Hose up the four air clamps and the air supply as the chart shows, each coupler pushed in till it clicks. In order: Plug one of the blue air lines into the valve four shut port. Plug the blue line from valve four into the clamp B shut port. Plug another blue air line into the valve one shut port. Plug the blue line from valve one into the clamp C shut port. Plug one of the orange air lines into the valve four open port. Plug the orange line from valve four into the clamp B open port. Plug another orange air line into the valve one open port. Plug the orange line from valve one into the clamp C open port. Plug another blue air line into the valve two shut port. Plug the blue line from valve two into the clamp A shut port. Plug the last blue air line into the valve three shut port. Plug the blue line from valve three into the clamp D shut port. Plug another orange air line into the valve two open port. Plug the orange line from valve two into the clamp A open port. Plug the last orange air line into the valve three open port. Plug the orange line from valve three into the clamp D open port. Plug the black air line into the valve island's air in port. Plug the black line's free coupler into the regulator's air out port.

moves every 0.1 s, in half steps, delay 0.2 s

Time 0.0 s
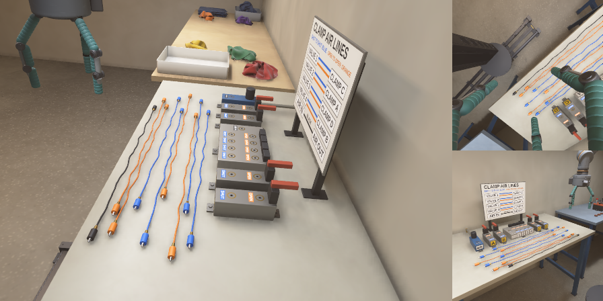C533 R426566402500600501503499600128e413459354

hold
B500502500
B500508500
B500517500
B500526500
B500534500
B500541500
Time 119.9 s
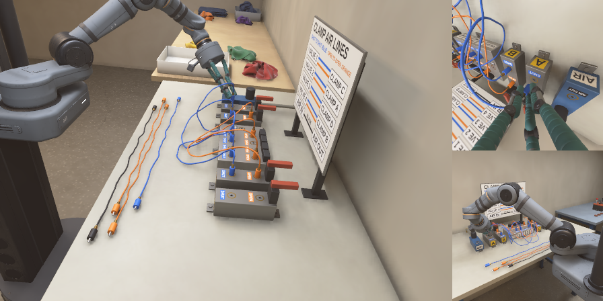C533 R515613519553571454447570547017e433535522

R500512500
R500510500
R500510500
R500510500
hold
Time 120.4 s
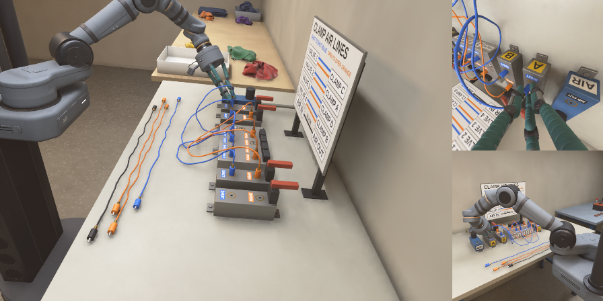C533 R515616519553571453446571546017e434537523

hold
R498506500510500514500
R498506498520502526500
R498508498525502531500
R496512497524500528500
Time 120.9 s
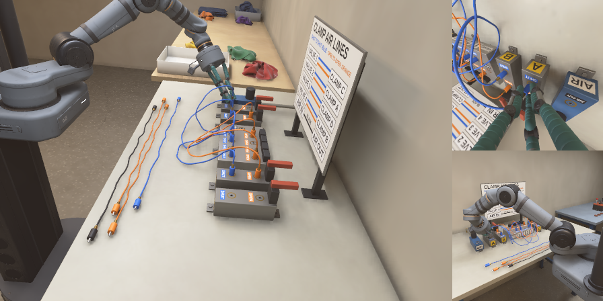C533 R515616519546578458441563551017e437535519

R494518501513500518500
R494524501
R491528503
R494528501
R496522499
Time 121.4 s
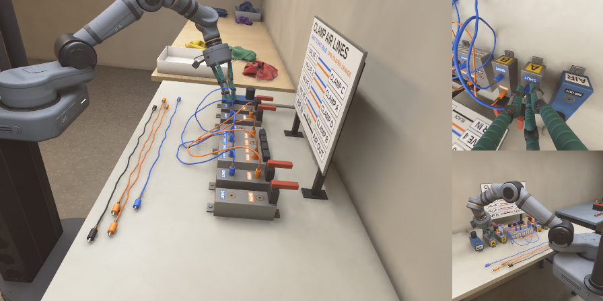C533 R515617519538586467434550556017e441534515

R496522499
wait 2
R496508499503502505505
R498498500
R498496500501500504500
hold
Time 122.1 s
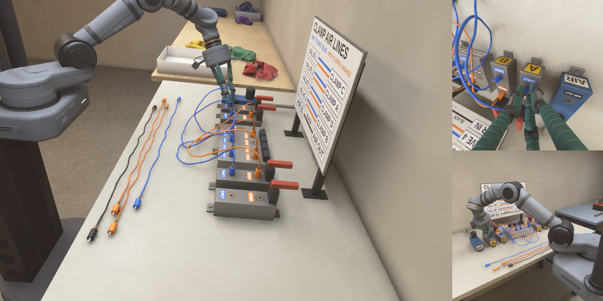C533 R515617519537587467434549557018e441534514

hold
hold
R498496500
hold
hold
R498498500500500500510
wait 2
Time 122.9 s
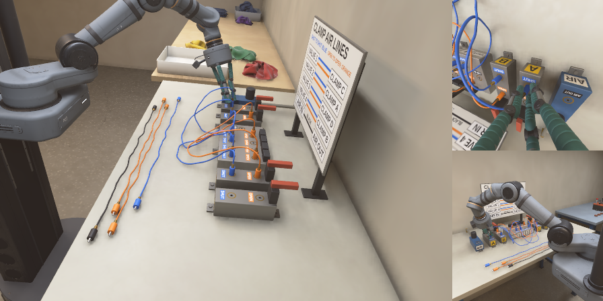C533 R515617519536588468433548557018e441534514

R500500500
R500498500
R500490500
R495472503502502500500
R491454507504504503500
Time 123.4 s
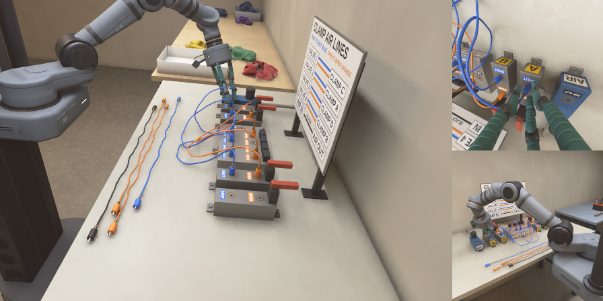C533 R515616519536588468433548557028e441533514

R488444510511508506500
R486442510521514510500
R478436509530520513500
R464430512538524516500
R435442515541526519500
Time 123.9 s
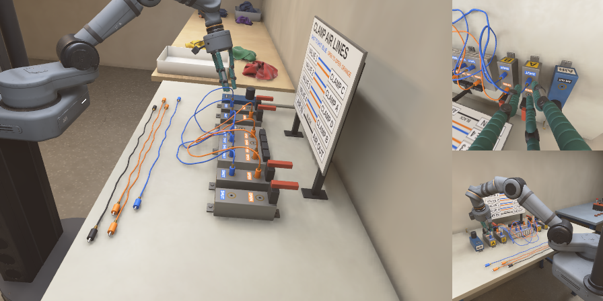C533 R512603522529593476436537568028e440528508

R412462516543528521500
R400486514545530522500
R396504513545530522500
R397518511545530522500e428460458
R399530512545528522500e435472465
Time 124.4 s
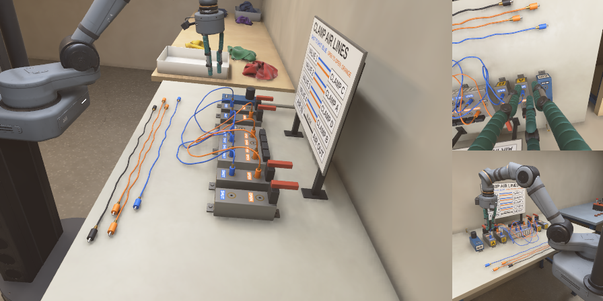C533 R491592526511599511454496588028e427513494

R404546515545528522500
R416560515543528523500
R437576514541526523500
R457584515539526521500
R475578516534524518500
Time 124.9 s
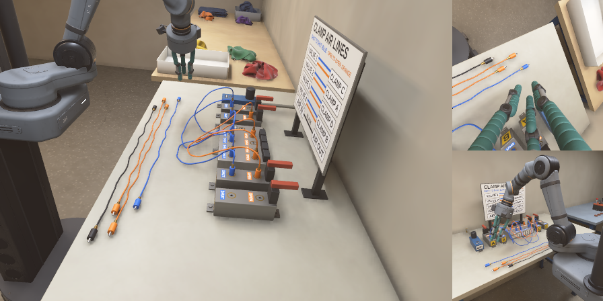C533 R467604530502587550482451585028e417509486

R489562516526518512500
R497548516517510507500
R504536515509506506500
R504520511
hold
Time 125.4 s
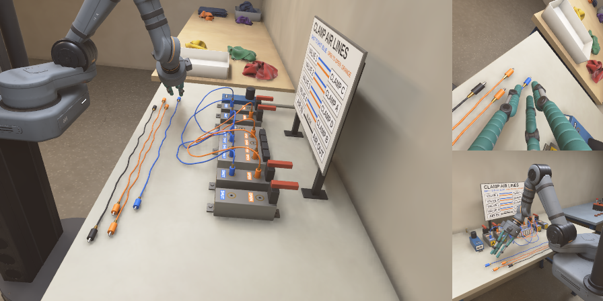C533 R463621535503571570502430571028e433518483

hold
hold
hold
R501508520
R500516538
